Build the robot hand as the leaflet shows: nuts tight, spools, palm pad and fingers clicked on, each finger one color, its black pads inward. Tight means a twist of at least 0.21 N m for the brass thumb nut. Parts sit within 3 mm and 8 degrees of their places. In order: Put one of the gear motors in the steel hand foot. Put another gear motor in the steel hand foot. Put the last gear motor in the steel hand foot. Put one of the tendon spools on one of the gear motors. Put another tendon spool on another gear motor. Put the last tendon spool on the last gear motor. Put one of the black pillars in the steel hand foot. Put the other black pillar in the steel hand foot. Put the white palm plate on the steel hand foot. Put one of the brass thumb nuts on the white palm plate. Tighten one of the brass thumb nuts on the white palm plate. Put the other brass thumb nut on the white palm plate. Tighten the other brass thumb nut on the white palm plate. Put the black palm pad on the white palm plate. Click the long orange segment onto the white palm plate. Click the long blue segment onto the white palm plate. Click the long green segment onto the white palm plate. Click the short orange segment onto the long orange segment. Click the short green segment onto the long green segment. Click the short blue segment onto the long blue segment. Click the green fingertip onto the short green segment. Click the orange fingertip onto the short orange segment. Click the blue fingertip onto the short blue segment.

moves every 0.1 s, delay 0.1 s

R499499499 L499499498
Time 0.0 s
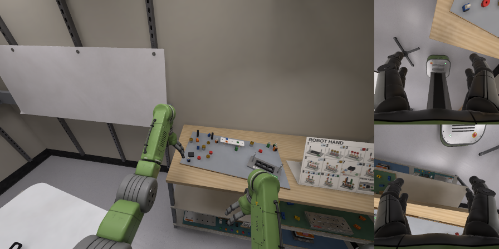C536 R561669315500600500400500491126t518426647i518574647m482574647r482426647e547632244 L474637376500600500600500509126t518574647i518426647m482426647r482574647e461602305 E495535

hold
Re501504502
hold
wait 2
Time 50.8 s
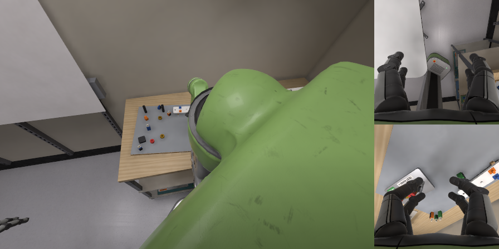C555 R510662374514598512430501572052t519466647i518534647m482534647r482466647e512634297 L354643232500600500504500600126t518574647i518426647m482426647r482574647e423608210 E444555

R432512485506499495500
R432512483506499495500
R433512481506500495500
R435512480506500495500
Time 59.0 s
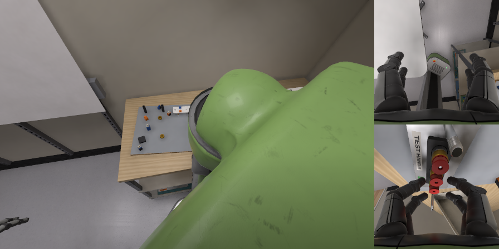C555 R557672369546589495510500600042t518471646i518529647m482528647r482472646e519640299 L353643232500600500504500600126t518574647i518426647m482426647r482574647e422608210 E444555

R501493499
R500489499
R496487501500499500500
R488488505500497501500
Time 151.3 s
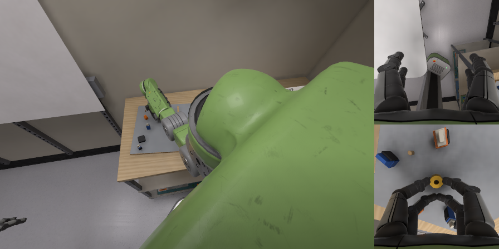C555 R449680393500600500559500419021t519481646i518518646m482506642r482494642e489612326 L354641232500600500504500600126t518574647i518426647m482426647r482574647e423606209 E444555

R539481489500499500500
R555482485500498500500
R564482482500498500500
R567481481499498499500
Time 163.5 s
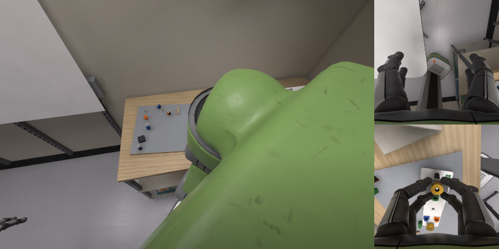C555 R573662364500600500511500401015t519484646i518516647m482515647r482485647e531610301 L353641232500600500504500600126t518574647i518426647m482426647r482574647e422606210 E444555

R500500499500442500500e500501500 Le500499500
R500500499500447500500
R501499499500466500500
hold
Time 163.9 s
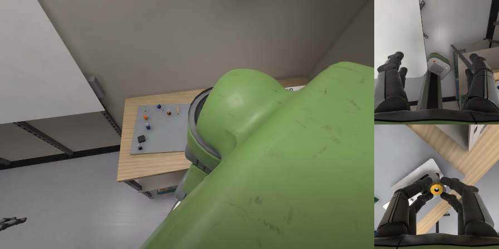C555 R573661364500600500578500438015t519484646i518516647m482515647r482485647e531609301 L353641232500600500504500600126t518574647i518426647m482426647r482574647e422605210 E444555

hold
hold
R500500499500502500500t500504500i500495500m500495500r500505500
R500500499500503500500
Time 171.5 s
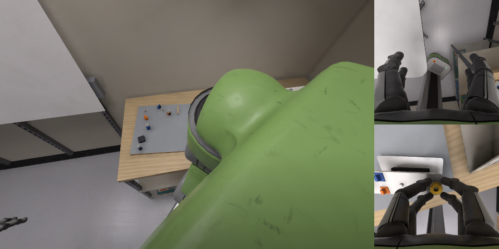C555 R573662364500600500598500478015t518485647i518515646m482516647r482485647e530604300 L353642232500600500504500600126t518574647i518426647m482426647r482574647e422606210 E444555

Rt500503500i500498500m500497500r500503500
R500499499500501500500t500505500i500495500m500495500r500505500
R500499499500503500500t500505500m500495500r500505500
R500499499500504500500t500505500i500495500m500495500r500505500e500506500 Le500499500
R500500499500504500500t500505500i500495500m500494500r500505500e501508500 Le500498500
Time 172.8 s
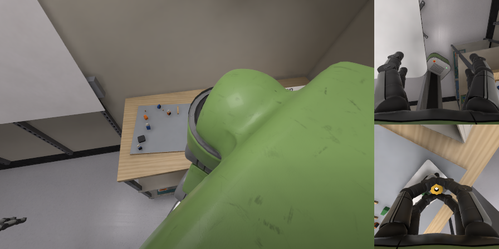C555 R573662364500600500531500405000t519494646i518505646m482506646r482495646e531611301 L353641232500600500504500600126t518574647i518426647m482426647r482574647e422605210 E444555

R501499499500557500500
R501499499500556500500
R501498499500556499500
R501499499500556499500
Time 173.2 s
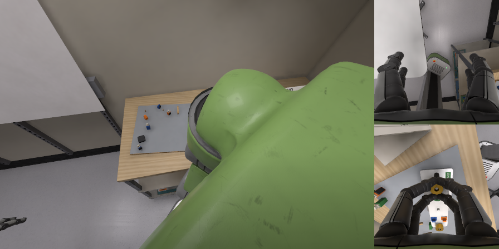C555 R573662364500600500450500413000t519495646i518505646m482506646r482495646e531615302 L353641232500600500504500600126t518574647i518426647m482426647r482574647e422605210 E444555

R501499499500557500500m500479488
R501498499500557500500
R501499499500556500500
R501499499500556500500
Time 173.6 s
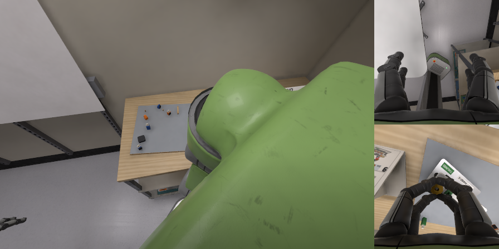C555 R573662364501600500402501480000t519495645i518506646m482506646r482495646e532620302 L353641232500600500504500600126t518574647i518426647m482426647r482574647e422605210 E444555

R501498499500557500500
R501499499500557500500e501502500
R501499499501556500500
R501498499501556500500e500499501
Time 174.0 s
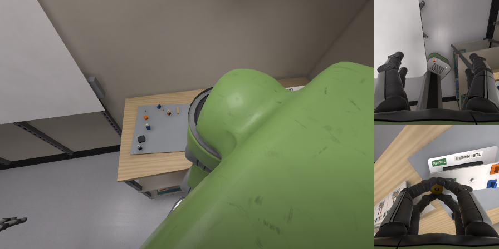C555 R573662364500600500419501559000t519495645i518506646m482506646r482495646e532623303 L353642232500600500504500600126t518574647i518426647m482426647r482574647e422605210 E444555

R501499499500556500500e500498501
R501499499500556500500e500498501
R501498499500557500500e500499501
R501499499500557500500e500499501
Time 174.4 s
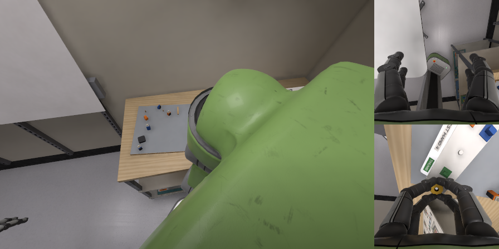C555 R573663364500600499479501598000t519495645i518506646m482506646r482495646e532623303 L353642232500600500504500600126t518574647i518426647m482426647r482574647e423606210 E444555

R501499499501557500500e500500501
R501498499501556500500e500500500
R501499499500556500500e500500501
R501499499500556500500
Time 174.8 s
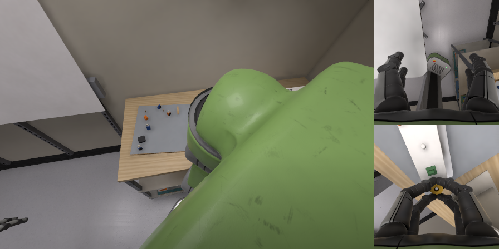C555 R573663364500600499567501574000t519495646i518505646m482505646r482495646e532623303 L353642232500600500504500600126t518574647i518426647m482426647r482574647e423606210 E444555

R501498499500557500500e501505501
R501499499501553500500
R501499499500533500500
R501498499500512500500
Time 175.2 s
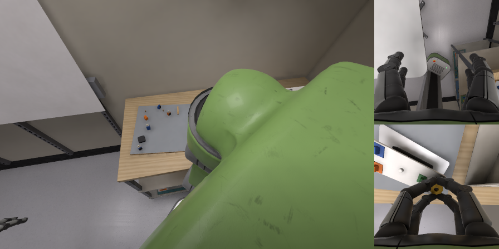C555 R573663364500600500599500513000t519495646i518505646m482505646r482495646e533625304 L353642232500600500504500600126t518574647i518426647m482426647r482574647e423606210 E444555

hold
hold
R501499499500498500500t499512494i500483490m500482490r500518490
R501499499500497500500t499504497i500493495m500492495r500507495
R501498499500496500500t499494500i500505500m500505500r500495500
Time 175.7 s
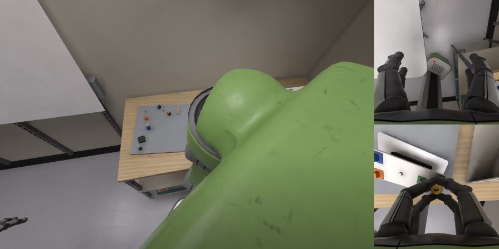C555 R573663364500600500599500512000t519495646i518506645m482505646r482494646e533625304 L353642232500600500504500600126t518574647i518426647m482426647r482574647e422606210 E444555

R500498499500492500500t500491501i500510501m500510501r500491501
R500498499500474500500t500490502i500510502m500511502r500491501
R500499499500455500500t500492502i500509502m500510502r500492501
R500500499500445500500t500497500i500503500m500503500r500496500
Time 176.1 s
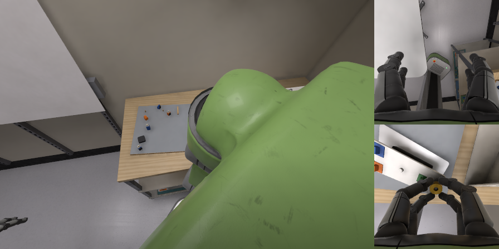C555 R573663364500600499592500539014t519485647i518515646m482515647r482486646e532624304 L353642232500600500504500600126t518574647i518426647m482426647r482574647e422606210 E444555

R500500499500444500500t500501500i500499500r500499500
R500500499500444501500i500499500m500498500r500501500
R500500498500443501500i500499500
R500500498500443500500m500499500
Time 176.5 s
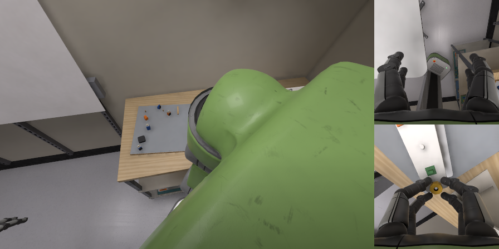C555 R573663364500600499533501594015t519484647i518516647m482516647r482484647e532620303 L353642232500600500504500600126t518574647i518426647m482426647r482574647e422606210 E444555

R501499499500444500500r500501500
R501499499500444500500
R500499499500443500500
R500499499500444500500
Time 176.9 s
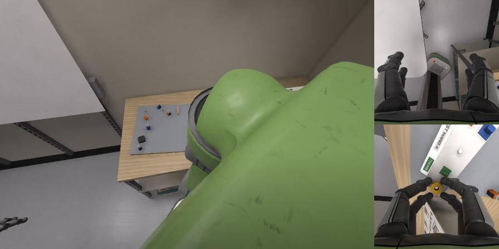C555 R573663364500600499451501587015t519485647i518516647m482515647r482485647e531617302 L353642232500600500504500600126t518574647i518426647m482426647r482574647e422606210 E444555

R501499499500444500500
R501500499500444500500
R501499499500444500500
R500499499500443500500
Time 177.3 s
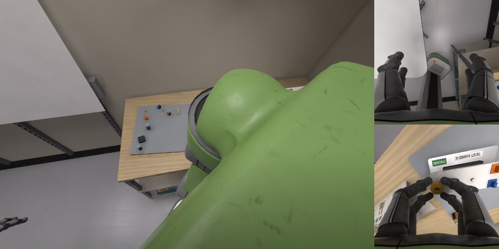C555 R573663364501600500403501522015t519485647i518516647m482515647r482485647e531613301 L353642232500600500504500600126t518574647i518426647m482426647r482574647e422606210 E444555

R500499499500443500500
R500499499500444500500
R501500499500444500500e500499499
R500500499500443501500
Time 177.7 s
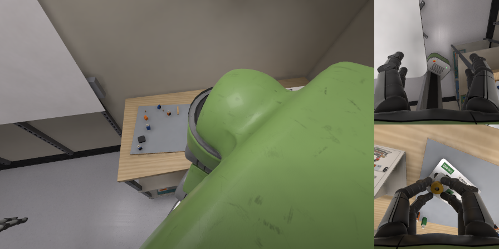C555 R573663364501600500418500442015t519485647i518516647m482515647r482485647e530611301 L353642232500600500504500600126t518574647i518426647m482426647r482574647e422606210 E444555

R501499499500443501500e500502500 Le500499500
R501499499501443500500
R501499499501444500500
R500499499500444500500
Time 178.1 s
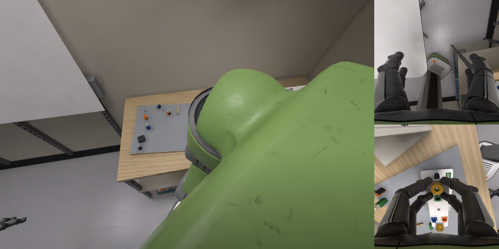C555 R573662364500600500489500401015t519485647i518516647m482515647r482485647e530608301 L353641232500600500504500600126t518574647i518426647m482426647r482574647e422604210 E444555

R500499499500444500500
R500500499500443500500
R501500498500443500500
R501499499500444500500
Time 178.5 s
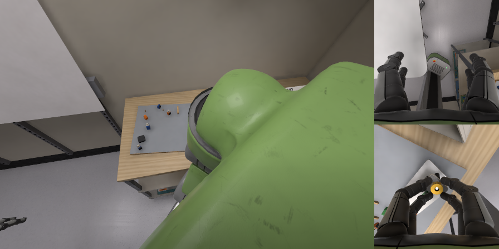C555 R573661364500600500558500419015t519485647i518516647m482515647r482485647e530605301 L353641232500600500504500600126t518574647i518426647m482426647r482574647e422605210 E444555

R501499499501448500500
R500499499500467500500
R500500499500488500500
hold
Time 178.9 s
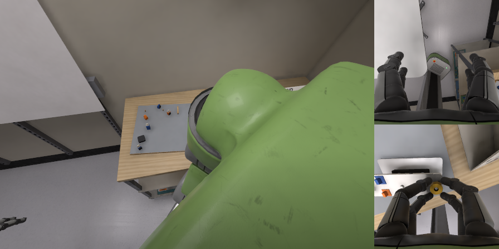C555 R573661364500600500597500475015t519485647i518516647m482515647r482485647e530603300 L353641232500600500504500600126t518574647i518426647m482426647r482574647e422605210 E444555

hold
R501499499500501500500t500504500i500497500m500497500r500503500e500504500
R501499499500503500500t500506500i500495500m500495500r500505500
R501499499500504500500t500506500i500495500r500505500
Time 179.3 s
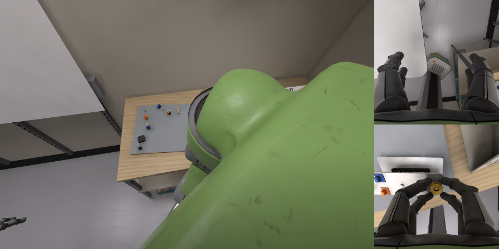C555 R573661364500600500597500476011t519487647i518514647m482514647r482486647e530604301 L353640232500600500504500600126t518574647i518426647m482426647r482574647e422604210 E444555

R501499499500504500500t500506500i500495500m500495500r500505500
R501499499500503500500t500506500i500495500m500495500r500505500
R501499499500507500500i500495500m500499500r500506500
R501500499501525500500t500503499i500498499m500497499r500503499
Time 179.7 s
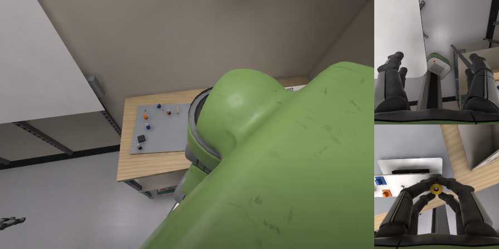C555 R573661364500600500596500470000t519493648i518508647m482510647r482490648e530604301 L353640232500600500504500600126t518574647i518426647m482426647r482574647e422604210 E444555

R501500499501545500500t500508496i500491496m500489495r500511495
R501500499500555500500t500515492i500481490m500478489r500520489
R501500499500556500500t499518490i500477487m500476487r500524487
R501499499500556500500t499515492i500480489
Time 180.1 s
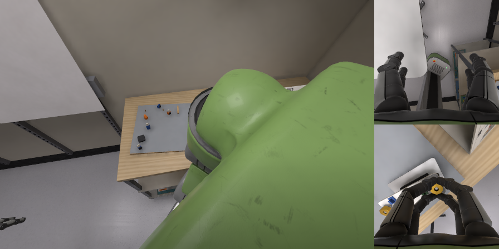C555 R573661364500600500558500418000t520497646i518504645m482506645r482494646e530608301 L353640232500600500504500600126t518574647i518426647m482426647r482574647e423604210 E444555

R501498499500557500500m500480489r500520489
R501498500500557500500
R501499500500557500500
R502499499500556500500
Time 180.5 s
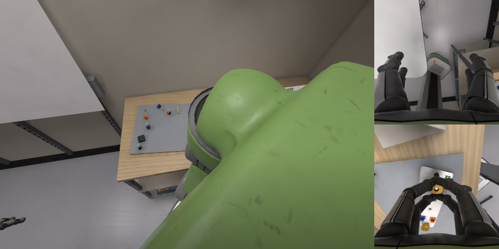C555 R573661364500600500478500403000t520498646i518504645m482504645r482497645e531613301 L353640232500600500504500600126t518574647i518426647m482426647r482574647e423604210 E444555

R502499499500556500500
R502499499500557500500
R501499499500557500500
R501499499500556500500
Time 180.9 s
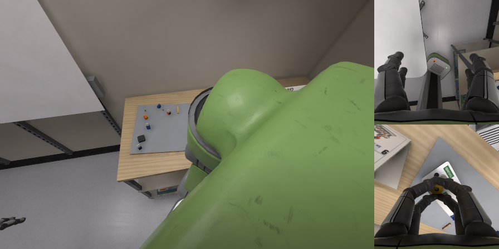C555 R573661364500600500413500451000t520498646i518505646m482504645r482497645e532617302 L353640232500600500504500600126t518574647i518426647m482426647r482574647e423604209 E444555

R501499499500556500500
R501499499500557500500
R501499499500557500500e501504501
R501499499500556500500
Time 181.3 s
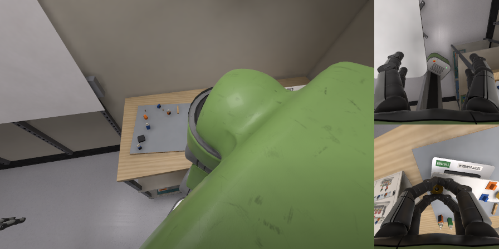C555 R573661364500600499405501533000t520498646i518505646m482504645r482497645e532620303 L353640232500600500504500600126t518574647i518426647m482426647r482574647e423604210 E444555

R501499499501556500500e501500501
R501499499501557500500e500499500
R501499499500557500500e500499501
R501499499500557500500e501500501
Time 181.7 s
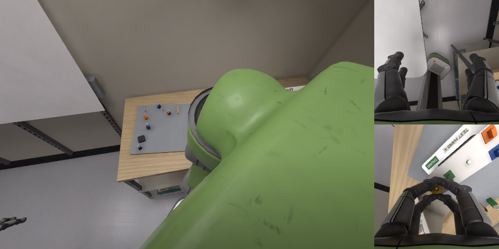C555 R573662364500600500461500592000t520498646i518504646m482504645r482497645e532622303 L353641232500600500504500600126t518574647i518426647m482426647r482574647e423605210 E444555

R501499499500556500500e500500500
R501499499501556500500e500499500
R501499499501557500500
R501499499500557500500e500503501
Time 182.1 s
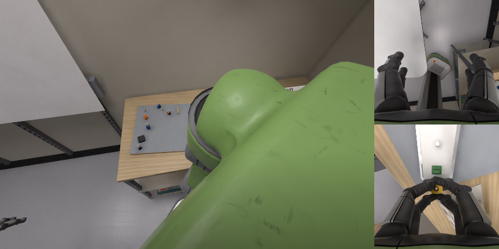C555 R573662364500600500542500591000t520498646i518504645m482504645r482496645e532622303 L353641232500600500504500600126t518574647i518426647m482426647r482574647e423605210 E444555

R501499499500556500500
R501499499500556500500
R501499499500553500500
R501499499500534500500
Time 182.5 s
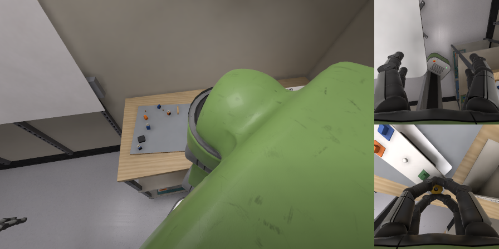C555 R573662364499600500592500539000t520498646i518504645m482504645r482496645e533624304 L353641232500600500504500600126t518574647i518426647m482426647r482574647e422605210 E444555

hold
Rt498512494i500483491m500484492r500517491
Rt498513492i500481489m500482490r500519489
Rt498514492m500481490r500520489
R500499499500498500500t499508495i500488493m500488494r500513493
